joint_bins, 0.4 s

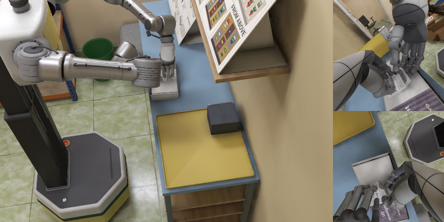R joints 79 25 -111 120 34 -67 -79, 522 54 878, 77 40 -49, -40 -29 -87, 22, tips 15 31 134, 25 68 135, 7 70 135, -11 71 131. L joints 49 42 -60 103 85 -58 -37, 568 59 873, 0 -3 -100, 10 99 -3, 23, tips 15 -31 134, 25 -70 136, 6 -70 135, -11 -71 131. Torso joints 787. Base. Camera 455 -1254 2170, 5 64 -77, 99 -15 -6

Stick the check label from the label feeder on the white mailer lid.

128 128 128 128 128 128 128 69 128 128 128 128 130 128 128 128 128 128 128 128 128 128 128 128 128 128 128 56 128 128 128 128 128 128 128 128 128 128 128 128 128 128 128 128
